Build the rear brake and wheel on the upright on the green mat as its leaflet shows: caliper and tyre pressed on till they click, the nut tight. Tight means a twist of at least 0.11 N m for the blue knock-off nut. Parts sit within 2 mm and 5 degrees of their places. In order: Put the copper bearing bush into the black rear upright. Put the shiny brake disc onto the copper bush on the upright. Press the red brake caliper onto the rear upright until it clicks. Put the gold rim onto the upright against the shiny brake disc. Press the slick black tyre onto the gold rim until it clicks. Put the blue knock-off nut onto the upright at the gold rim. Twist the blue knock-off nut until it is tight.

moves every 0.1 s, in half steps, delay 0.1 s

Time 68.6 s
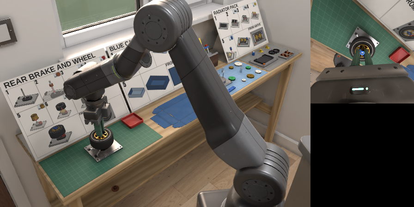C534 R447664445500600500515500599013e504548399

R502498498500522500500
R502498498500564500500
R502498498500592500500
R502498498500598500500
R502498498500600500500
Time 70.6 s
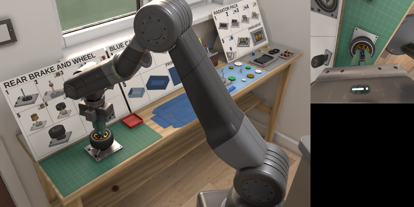C534 R447664445500600500592500461013e504548399

hold
hold
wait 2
R500498500
R500496500
R502478500
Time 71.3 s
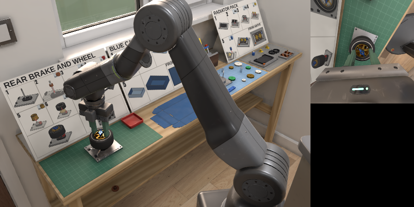C534 R447664445500600500592500460040e504548399

R502456500
R502436498
R502430498
R502442500
R502462500
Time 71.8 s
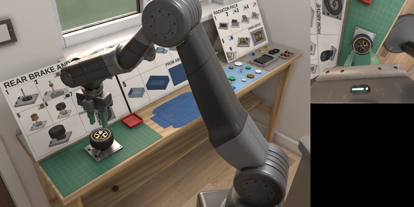C534 R447650445500600500591500460040e510543396

R502480500
hold
R502498498
hold
hold
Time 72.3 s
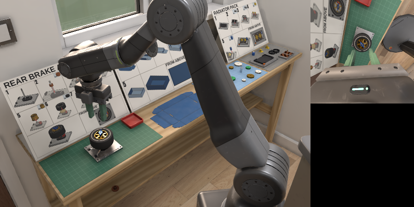C534 R447646445500600500591500459040e511542396

hold
hold
hold
hold
hold
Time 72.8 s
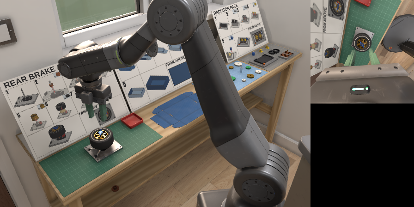C534 R447646445500600500591500460040e511542396

done
